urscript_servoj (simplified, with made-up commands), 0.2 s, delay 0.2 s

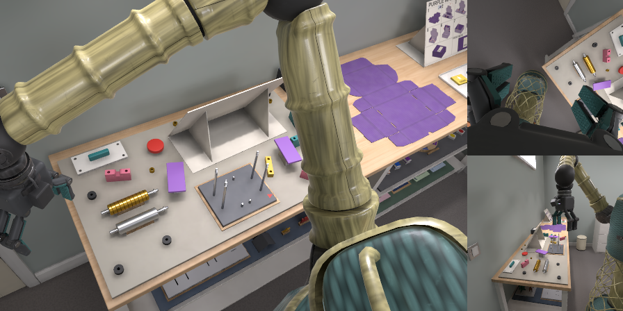R joints 151 23 42 109 -38 -67 51, 634 -62 437, 0 0 -100, 0 -100 0, 112. Torso joints 727. Base. Camera 232 157 1097, 16 -61 -78, -93 -36 10
servoj([2.6381, 0.3942, 0.7387, 1.9094, -0.6715, -1.1683, 0.8878])
rq_move(0)
set_torso([0.727])
set_base([0.000, 0.000, 0.0000])

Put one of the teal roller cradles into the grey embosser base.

servoj([2.6388, 0.3928, 0.7388, 1.9096, -0.6720, -1.1682, 0.8887])
set_base([0.000, 0.000, -0.2349])
